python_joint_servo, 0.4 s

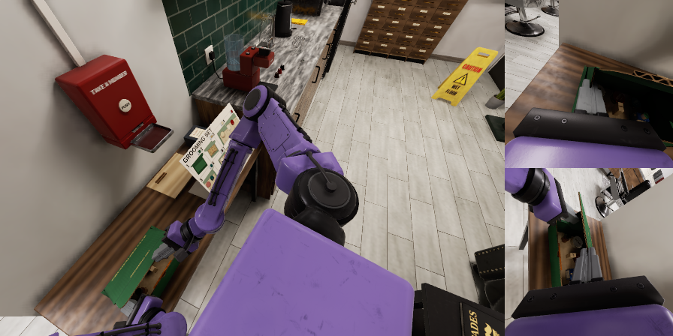R joints 93 47 40 129 -44 36 42, 404 -40 220, 50 71 -50, 64 8 76, 2. L joints 85 -4 25 107 -21 120 128, 435 114 125, 91 17 -38, 22 -97 10, 2. Torso joints 831. Base. Head -59 53. Camera 88 -64 839, 31 -52 -80, -86 -51 0
right.servo_j([1.631, 0.826, 0.700, 2.248, -0.765, 0.630, 0.729])
right.gripper.move(0.002)
left.servo_j([1.478, -0.075, 0.436, 1.872, -0.362, 2.087, 2.230])
left.gripper.move(0.002)
torso.move(0.831)
base.move(0.000, 0.000, 0.000)
head.move(-1.030, 0.920)

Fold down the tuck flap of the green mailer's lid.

right.servo_j([1.627, 0.828, 0.703, 2.247, -0.770, 0.633, 0.732])
right.gripper.move(0.000)
left.servo_j([1.474, -0.076, 0.433, 1.868, -0.369, 2.088, 2.238])
left.gripper.move(0.025)
